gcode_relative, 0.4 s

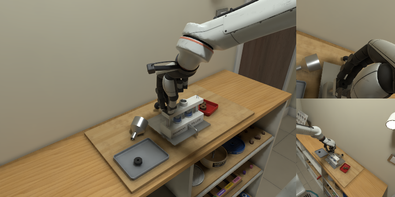R 556 80 147, 0 1 -100, 94 -35 0, 17, tips 22 46 176, 34 84 178, 9 85 178, -14 61 79, -31 59 72. Base. Camera 63 507 577, 70 -49 -52, -59 -81 -4

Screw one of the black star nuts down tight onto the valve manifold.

G91 G1 X0.6 Y-0.5 Z0.6 A-0.3 B-0.2 C-36.8 S1.8
